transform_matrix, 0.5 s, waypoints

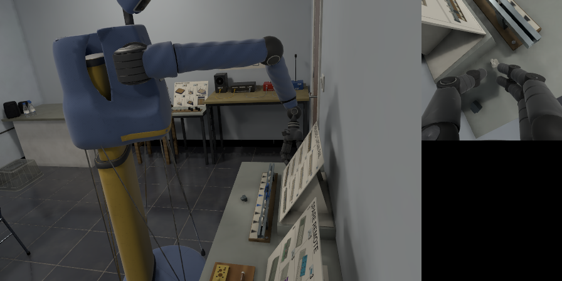R 763 -44 62, -21 -47 -86, -51 80 -32, 20, tips 0 -22 177, 15 21 178, -15 21 178. Base. Camera 273 -1456 798, 5 93 -37, 99 -9 -10
matrix: -0.832 -0.514 -0.208 0.763 -0.374 0.798 -0.473 -0.044 0.409 -0.316 -0.856 0.062; gripper: 0.020; thumb: 0.000 -0.022 0.177; index: 0.015 0.021 0.178; middle: -0.015 0.021 0.178
base: 0.000 0.000 0.000

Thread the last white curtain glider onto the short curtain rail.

matrix: -0.852 -0.467 -0.237 0.750 -0.326 0.827 -0.458 -0.063 0.410 -0.313 -0.857 0.035; index: 0.015 0.020 0.178; middle: -0.015 0.020 0.178
